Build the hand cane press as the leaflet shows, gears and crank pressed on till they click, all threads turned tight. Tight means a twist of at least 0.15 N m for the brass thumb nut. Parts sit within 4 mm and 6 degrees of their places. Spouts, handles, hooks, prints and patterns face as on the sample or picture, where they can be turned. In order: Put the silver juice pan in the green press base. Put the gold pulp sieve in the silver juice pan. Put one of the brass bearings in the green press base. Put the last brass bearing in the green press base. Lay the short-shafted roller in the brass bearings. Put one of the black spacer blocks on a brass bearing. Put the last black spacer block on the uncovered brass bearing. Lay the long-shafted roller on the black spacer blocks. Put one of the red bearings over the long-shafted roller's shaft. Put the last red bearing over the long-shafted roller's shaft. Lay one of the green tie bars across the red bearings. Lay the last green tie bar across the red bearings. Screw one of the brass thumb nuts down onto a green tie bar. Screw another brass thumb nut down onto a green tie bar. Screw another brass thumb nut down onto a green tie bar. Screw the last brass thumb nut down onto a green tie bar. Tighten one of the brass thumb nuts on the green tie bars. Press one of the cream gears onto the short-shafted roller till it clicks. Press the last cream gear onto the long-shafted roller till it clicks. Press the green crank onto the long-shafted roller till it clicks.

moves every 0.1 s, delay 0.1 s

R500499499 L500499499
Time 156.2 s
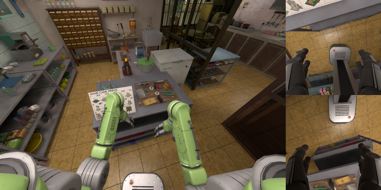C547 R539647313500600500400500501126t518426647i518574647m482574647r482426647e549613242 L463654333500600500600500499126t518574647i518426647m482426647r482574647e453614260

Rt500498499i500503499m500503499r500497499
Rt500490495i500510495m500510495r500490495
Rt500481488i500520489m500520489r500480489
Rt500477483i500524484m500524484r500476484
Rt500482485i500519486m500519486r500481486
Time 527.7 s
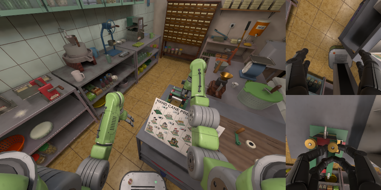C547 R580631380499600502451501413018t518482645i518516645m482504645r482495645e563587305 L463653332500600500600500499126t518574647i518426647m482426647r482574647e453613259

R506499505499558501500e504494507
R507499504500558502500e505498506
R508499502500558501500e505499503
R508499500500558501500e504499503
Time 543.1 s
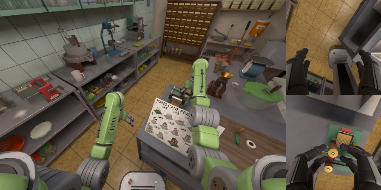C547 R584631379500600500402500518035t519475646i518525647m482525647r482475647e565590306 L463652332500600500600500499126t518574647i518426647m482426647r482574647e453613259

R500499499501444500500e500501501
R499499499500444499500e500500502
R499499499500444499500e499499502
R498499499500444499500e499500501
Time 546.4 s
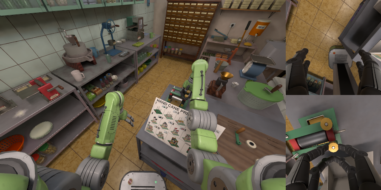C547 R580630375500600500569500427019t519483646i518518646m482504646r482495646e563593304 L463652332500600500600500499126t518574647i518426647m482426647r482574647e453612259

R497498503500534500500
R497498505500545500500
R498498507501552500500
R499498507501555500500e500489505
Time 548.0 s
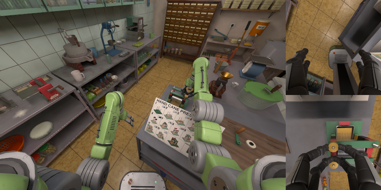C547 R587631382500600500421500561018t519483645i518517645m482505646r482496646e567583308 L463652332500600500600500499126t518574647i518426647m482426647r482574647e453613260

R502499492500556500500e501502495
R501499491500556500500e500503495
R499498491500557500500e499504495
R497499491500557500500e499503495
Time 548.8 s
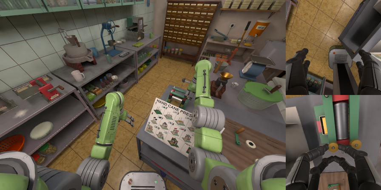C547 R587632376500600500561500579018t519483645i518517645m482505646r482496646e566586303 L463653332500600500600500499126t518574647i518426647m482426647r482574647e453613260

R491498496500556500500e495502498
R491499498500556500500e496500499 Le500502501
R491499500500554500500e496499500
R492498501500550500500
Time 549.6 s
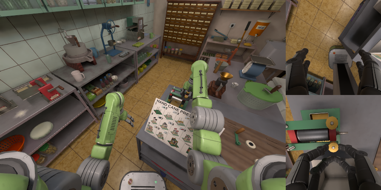C547 R581632375500600500581500441018t519483645i518518645m482505646r482496646e563585301 L463653332500600500600500499126t518574647i518426647m482426647r482574647e453613260

hold
hold
Rt499524488i501465481m500465475r500534476
R499499498501499500500t500508497i500487496m500486494r500513494
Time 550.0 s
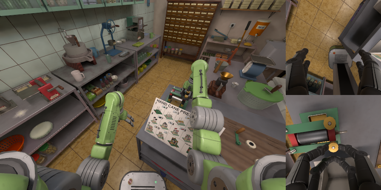C547 R581631375500600500578500437018t519483645i518517646m482505646r482496646e563584301 L463652332500600500600500499126t518574647i518426647m482426647r482574647e453613260

R495499493501498500500t500499500i500500501m500500501r500500501
R492499489500496500500t500499500i500501500m500501500r500499500
R494500489499492500500t500499500i500501499m500501499r500499499
R498499492500488500500t500498500i500501499m500501499r500499499
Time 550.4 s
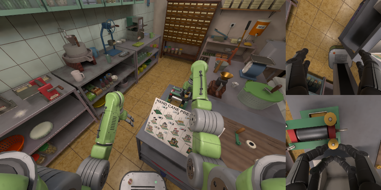C547 R579631372500600501581500441022t519481646i518519646m482507647r482493647e562585299 L463652332500600500600500499126t518574647i518426647m482426647r482574647e452613259

R503499494500482500500t500494500i500506500m500508499r500492499
R505500496500478500500t500491501i500509501m500517500r500483500e503508502 Le500499502
R505500498500480500500t499494501i500506501m500516500r500484500
R504500499500485500500t499498500i500502500
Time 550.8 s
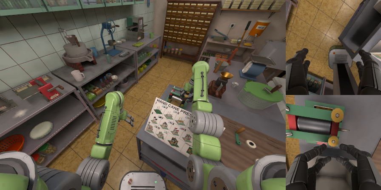C547 R581631371500600501594500465036t519474646i518525646m482518647r482483646e563587298 L463652332500600500600500499126t518574647i518426647m482426647r482574647e453612260

R503498499500492500500t500502500i500499500r500495500
Rt500502500
hold
hold
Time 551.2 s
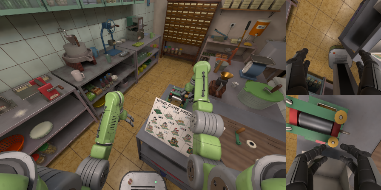C547 R582630371500600501597501475035t518475646i518526646m482525647r482475646e563588298 L463652332500600500600500499126t518574647i518426647m482426647r482574647e453612260

Rt500502500i500498500m500497500r500502500
Rt500505500i500495500m500495500r500505500
Rm500495500
Rt500505500i500495500m500495500r500505500
Rt500504500i500495500m500495500r500505500
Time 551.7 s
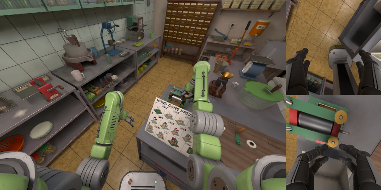C547 R582630371500600501597501475027t518479646i518522646m482521647r482479646e563588298 L463652332500600500600500499126t518574647i518426647m482426647r482574647e453612260

Rt500504500i500495500m500495500r500505500
Rt500504500i500495500m500495500r500505500
Rt500504500i500495500m500495500r500505500
Rt500502500i500495500m500495500r500505500
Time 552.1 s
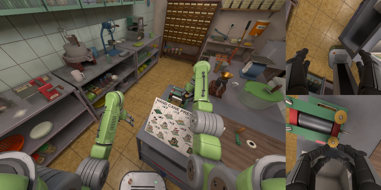C547 R582630371500600501597501475016t518484646i518516647m482515647r482484646e563588298 L463652332500600500600500499126t518574647i518426647m482426647r482574647e453612260

Rt500499500i500500499m500495500r500505500
Ri500501499m500495500r500505500
R499500499m500495500r500505500
Rm500495500r500505500
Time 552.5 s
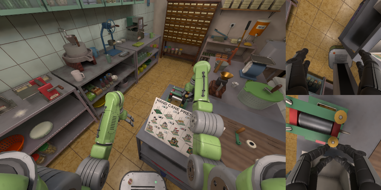C547 R582630371500600501597501475016t518484647i518516647m482510647r482490647e563588298 L463652332500600500600500499126t518574647i518426647m482426647r482574647e453612260

Rt500506498i500492498m500492497r500507497
Rt500517493i500477490m500479488r500521488
Rt500517493i500476489m500478487r500522487
R499498499500501500500t500516493i500477489m500478487r500522487
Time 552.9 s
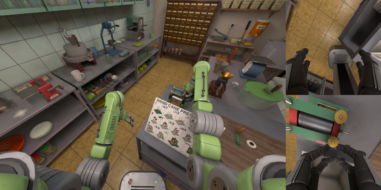C547 R582631371500600500597500475011t518487646i518514646m482505646r482494646e563588298 L463652332500600500600500499126t518574647i518426647m482426647r482574647e453612260

R498498501500508500500t500517491i500474486m500474483r500526484
R497498502500516500500t500519489i500471483m500468479r500532479
R497497503501521500500t501521488i500470481m500465475r500535476
R497497503501520500500t501522486i500468478m500461471r500538471
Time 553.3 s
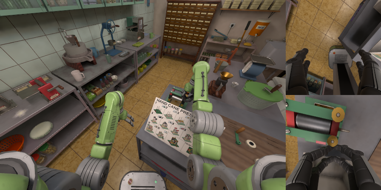C547 R581631371499600500593500463000t517493643i518506643m482505645r482495645e563587299 L463651333500600500600500499126t518574647i518426647m482426647r482574647e453612260

R498497503501513499500t501524484i500466474m500458466r500541466
Rt501521486i500468475r500541467
R501496503501501500500m500458466r500542467
hold
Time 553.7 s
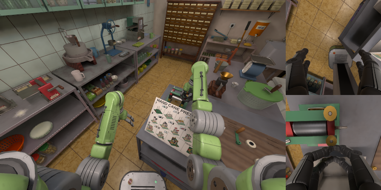C547 R580631371500600500584500446000t517498642i518503642m482504645r482495645e563586298 L464651333500600500600500499126t518574647i518426647m482426647r482574647e453612260

Rt502521486i500467475
hold
Ri500467475r500541467
Rt501511493i500477485m500470479r500530479
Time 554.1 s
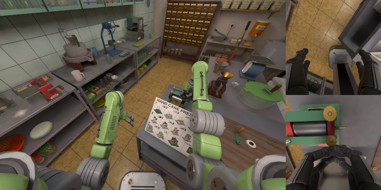C547 R580631371500600500584500446000t517498642i518504643m482504645r482495645e563586299 L463651333500600500600500499126t518574647i518426647m482426647r482574647e453612261

R501497501501499500500t501492501i500501498m500497495r500503495
R499497497501497500500t501478505i500519503m500518501r500482501
R496497493501496500500t501477505i500523504m500520502r500480502
R498498492500492500500t501480504i500520504
R502499493500486500500t501494501i500509502
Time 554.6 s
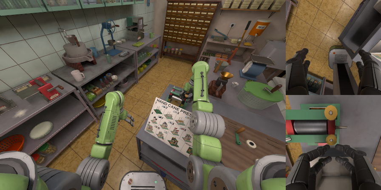C547 R579631369500600500586501449022t518480646i518517645m482517646r482483645e562586296 L463652333500600500600500499126t518574647i518426647m482426647r482574647e452612260

R506499495500479500500t501500500i500502500m500503500
R509499498500474500500
R509499500500476499500
R506499502500483500500
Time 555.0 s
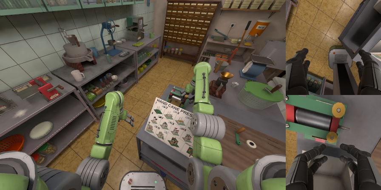C547 R582631368500600500597501476035t519474647i518525646m482525647r482475647e563587296 L463651332500600500600500499126t518574647i518426647m482426647r482574647e453612260

R502499501500491500500
hold
hold
hold
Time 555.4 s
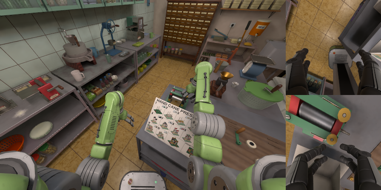C547 R584631368500600500600500492035t519474647i518525646m482525647r482475647e564588296 L463652332500600500600500499126t518574647i518426647m482426647r482574647e453612259

R500499499t500505500i500496501m500495500r500505500
hold
Rt500505500i500495500m500495500r500505500
Rt500505500i500494500m500495500r500505500
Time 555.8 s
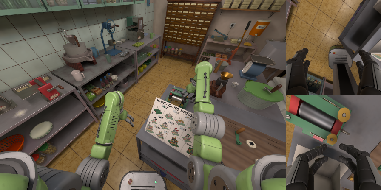C547 R584630369500600500600500492030t519477647i518523647m482523647r482477647e564588297 L463651332500600500600500499126t518574647i518426647m482426647r482574647e453612260

Rt500505500i500494500m500495500r500505500
Rt500505500i500495500m500495500r500505500
Rt500505500i500494500m500495500r500505500
Rt500505500i500494500m500495500r500505500
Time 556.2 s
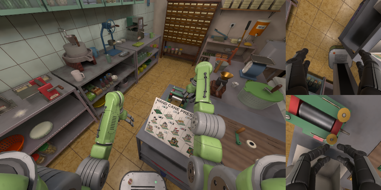C547 R584630369500600500600500492016t519484647i518516647m482516647r482484647e564588297 L463652332500600500600500499126t518574647i518426647m482426647r482574647e453612260

Rt500505500i500494500m500495500r500505500
Rt500505500i500494500m500495500r500505500
Rt500505500i500494500m500495500r500505500
Rt500505500i500495500m500495500r500506500
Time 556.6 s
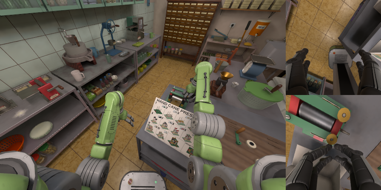C547 R584631369500600500600500492003t519491647i518509647m482510647r482490647e564588297 L463652332500600500600500499126t518574647i518426647m482426647r482574647e453612260

R499499499500503500500t500503499i500494498m500495498r500505498
R498499499500510500500t500514493i500479489m500480490r500520490
R496499499501518500500t500509496i500486493m500487494r500512494
R495499500501525500500t500504498i500494497m500495498r500505498
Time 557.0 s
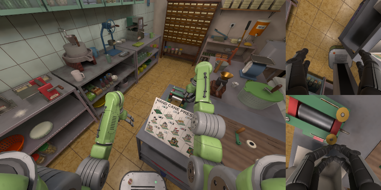C547 R583630369500600500599500485000t519494647i518505647m482506646r482495646e564587296 L463652332500600500600500499126t518574647i518426647m482426647r482574647e453612260

R496499500500526500500m500496498r500504498
R497499500500521500500t500504498m500496498r500504498
R498499501500513500500t500504498i500495498
R500499500500506500500
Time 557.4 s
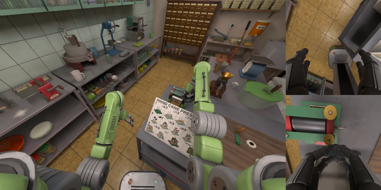C547 R582630369500600501588500453000t518493647i518505647m482506646r482494646e563585296 L463651333500600500600500499126t518574647i518426647m482426647r482574647e453612260

Rm500496498r500504498
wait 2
Rt500501499i500497498m500498499r500502499
R501500499500499500500t500493500i500507500m500507500r500493500
R498500493500498500500t501483500i500518500m500517501r500483501
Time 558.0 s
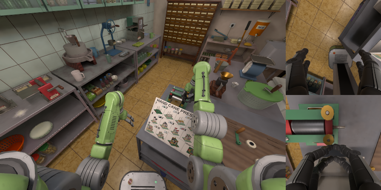C547 R581630369500600500585500448000t518493647i518506647m482507646r482494646e563584296 L463652333500600500600500499126t518574647i518426647m482426647r482574647e453612260

R496499488500495500500t501482500i500520500m500519500r500481500
R499499489500489500500t500487500m500513500r500486500
R504499494500483500500t500495500i500507500m500506500
R507499498500481500500t500499500i500502500r500498500
